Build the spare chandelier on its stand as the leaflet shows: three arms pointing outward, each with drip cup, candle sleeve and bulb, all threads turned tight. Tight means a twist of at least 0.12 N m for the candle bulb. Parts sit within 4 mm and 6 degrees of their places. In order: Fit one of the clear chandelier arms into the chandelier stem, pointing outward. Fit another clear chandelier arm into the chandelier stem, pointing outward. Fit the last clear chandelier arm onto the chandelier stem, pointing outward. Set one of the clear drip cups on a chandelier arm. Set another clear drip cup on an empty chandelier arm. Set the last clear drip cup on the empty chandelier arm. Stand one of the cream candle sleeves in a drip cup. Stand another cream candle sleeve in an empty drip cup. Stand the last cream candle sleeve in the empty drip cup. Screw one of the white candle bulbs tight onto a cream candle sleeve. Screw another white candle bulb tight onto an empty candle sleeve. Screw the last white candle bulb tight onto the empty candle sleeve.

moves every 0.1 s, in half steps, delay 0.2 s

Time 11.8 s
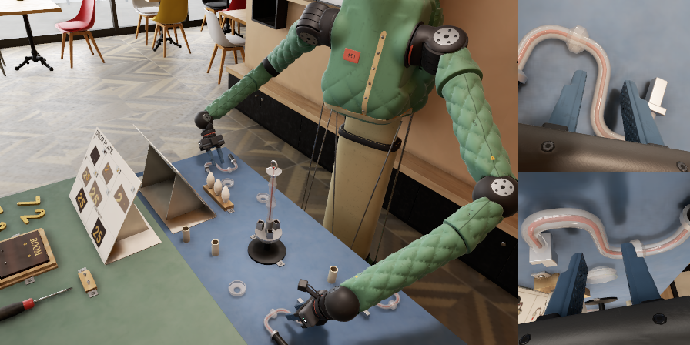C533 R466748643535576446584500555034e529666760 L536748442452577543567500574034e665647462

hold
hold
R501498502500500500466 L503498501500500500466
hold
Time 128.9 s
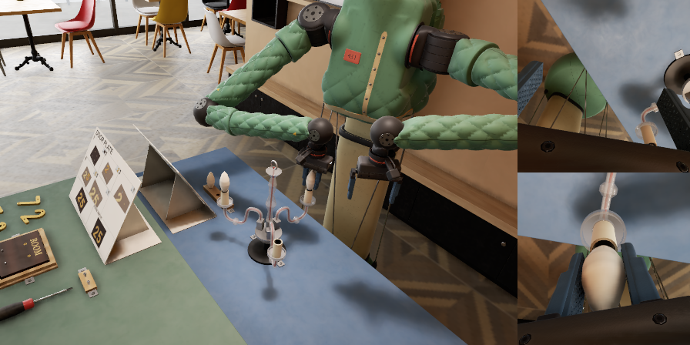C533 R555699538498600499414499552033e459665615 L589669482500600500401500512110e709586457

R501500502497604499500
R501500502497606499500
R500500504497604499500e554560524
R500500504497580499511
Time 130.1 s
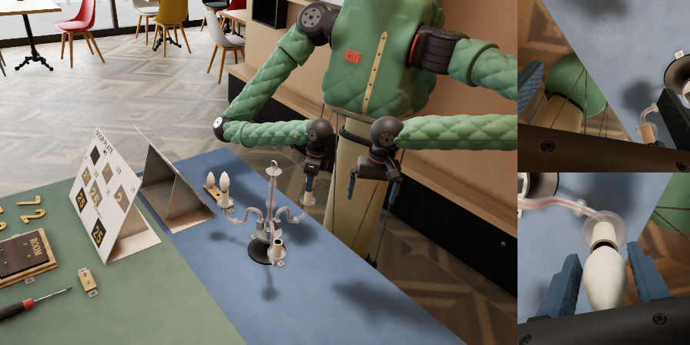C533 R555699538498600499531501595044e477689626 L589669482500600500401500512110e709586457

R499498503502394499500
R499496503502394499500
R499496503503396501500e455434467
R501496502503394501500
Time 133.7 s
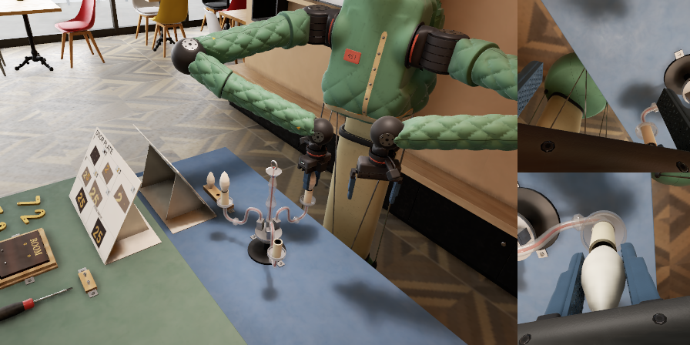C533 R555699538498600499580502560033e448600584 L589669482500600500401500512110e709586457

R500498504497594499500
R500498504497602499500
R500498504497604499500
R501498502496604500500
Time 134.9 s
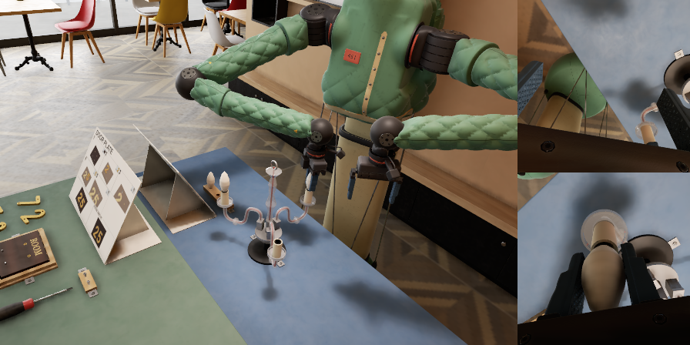C533 R555699538498600499510499400033e447630598 L589669482500600500401500512110e709586457

R501498502496604500500
R501498502496602500500
R501498502496604500500
R499498503496602500500
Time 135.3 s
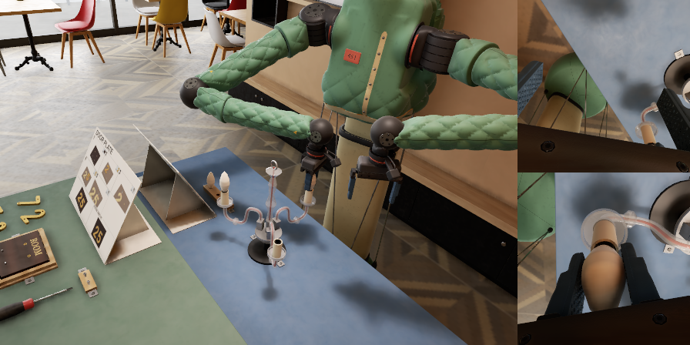C533 R555699538498600500444498417033e449641603 L589669482500600500401500512110e709586457

R499498503496602502500e520550522
R499498503496602502500
R501498502496604500500
R501498502496604500500e527554523
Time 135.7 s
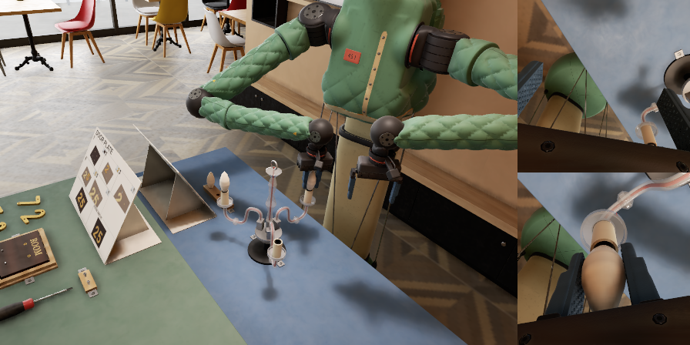C533 R555699538498600500400498491033e453653609 L589669482500600500401500512110e709586457

R499498503497602499500
R499498503497602499500
R500500504497604499500
R500500504497606499500e541558524
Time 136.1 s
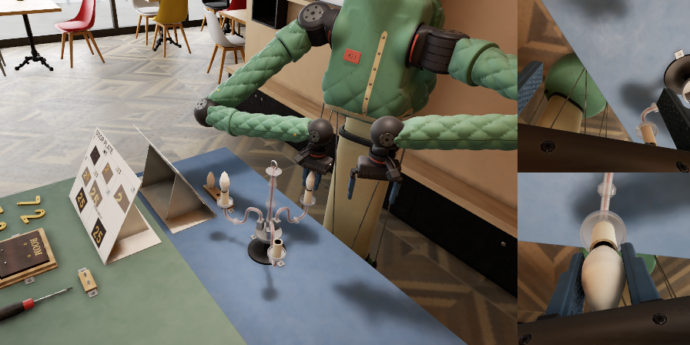C533 R555700538498600499424499565033e459666615 L589669482500600500401500512110e709586457

R501500502497590499500e524532509
R500498500498562501500e496492491
R500498500500544500500e478466479
R500498500500540500500e485478485
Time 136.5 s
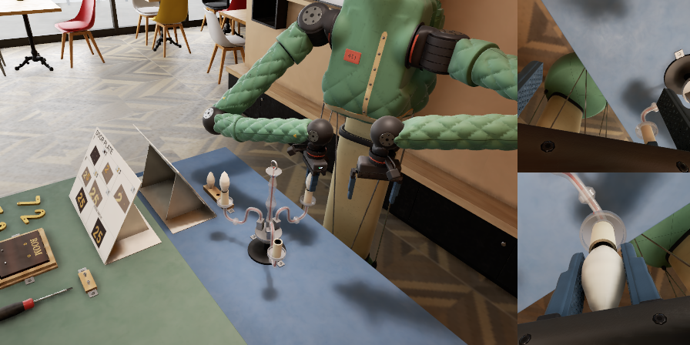C533 R555700538498600499479500598033e467677621 L589669482500600500401500512110e709586457

R501500502498538501500
R501500502498538501500
R502498504499532498500
hold
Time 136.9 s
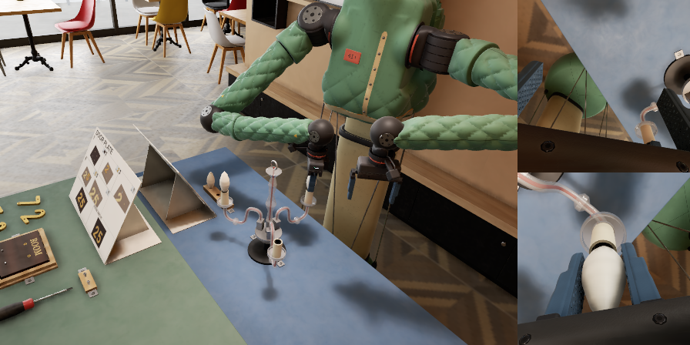C533 R555700537497600499509501600034e465674618 L589669482500600500401500512110e709586457

R499500503500506500500
hold
hold
R500500504500502500513
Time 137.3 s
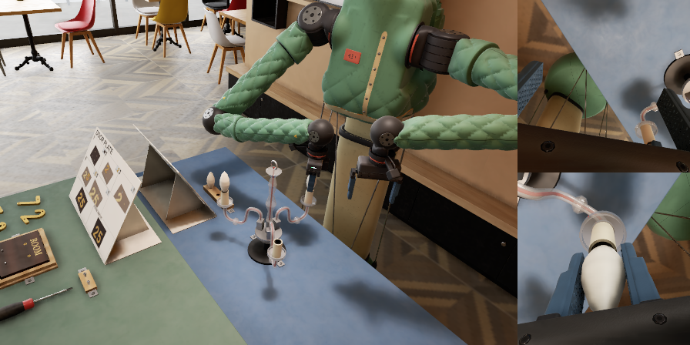C533 R555700537498600499523501597033e467677620 L589669482500600500401500512110e709586457

hold
R499498503
hold
R500486504
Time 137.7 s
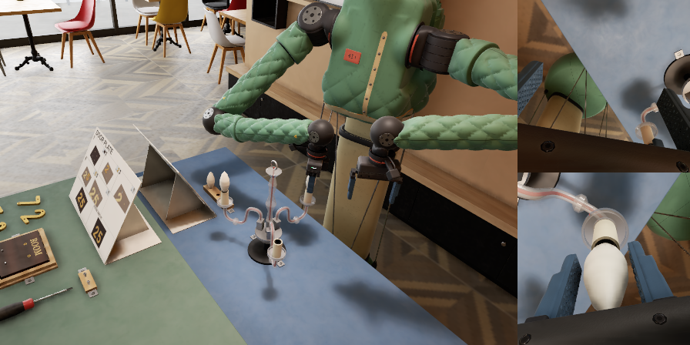C533 R555700537498600500523501597046e467677620 L589669482500600500401500512110e709586457

R502468504
R502454504e483470470
R502446504e467446460
R490444507e458434468
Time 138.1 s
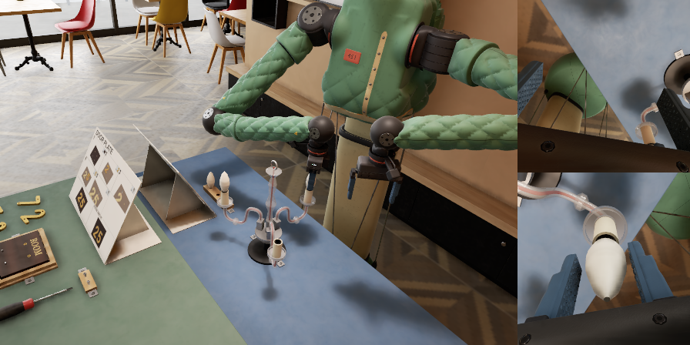C533 R555696537498600500523501597046e467676619 L589669482500600500401500512110e709586457

R471448513500498500500e447424488
R449450522500490500500e440428517
R428456529500478500500e436432548
R415462535499470498500e423406564
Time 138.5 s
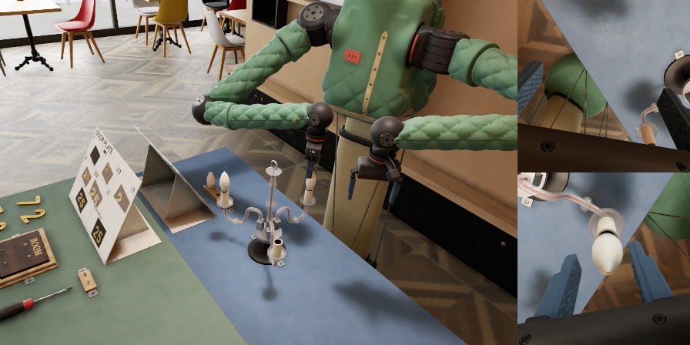C533 R551684539497600499522501598046e458662613 L589669482500600500401500512110e709586457

R412468538501466497500e427402573
R415474539502464499500e446426580
R415480539502464499500
R415488541502464499508
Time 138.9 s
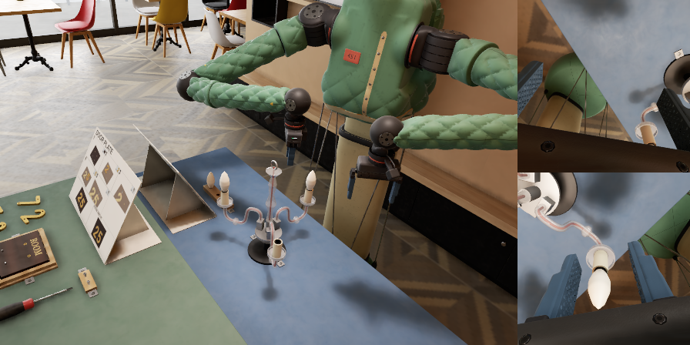C533 R533677546499600499498501600046e442644627 L588669482500600500401500512110e709586457

R415496546500464500500
R418504551500462500500
R421514554500462500500
R426526554500464500500e494460596
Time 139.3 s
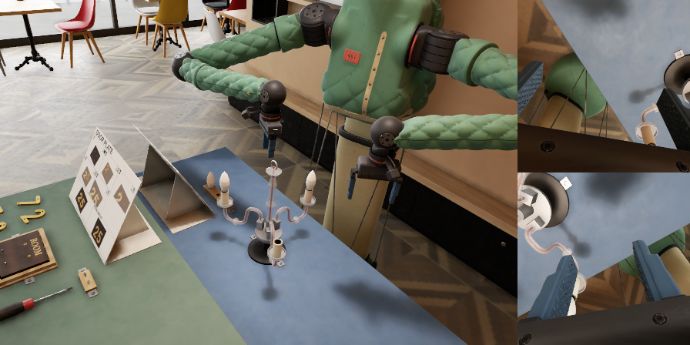C533 R516675554499600499474501597055e434632649 L589669482500600500401500512110e709586457

R429534553500464500500e498462590
R434540553500464500500
R441546554500464500500
R441550554501464502500
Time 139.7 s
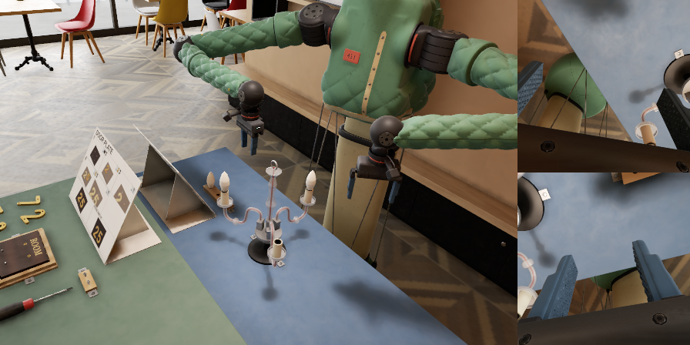C533 R497682567500600499445501583054e433623673 L588669482500600500401500512110e709586457

R442554552501464502500
R446556552502464499500
R446556552500464500500
R448558551501464502500
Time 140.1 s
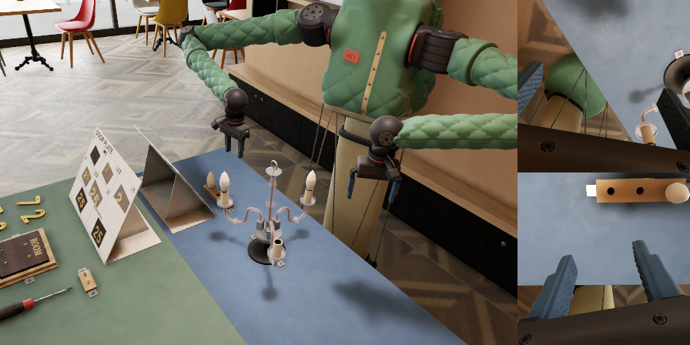C533 R484694578500600499424500565054e435617691 L588669482500600500401500512110e709586457

R450560550501462502500
R451560548500464500500
R451564548500466500500
R455562546501470502500e505490515
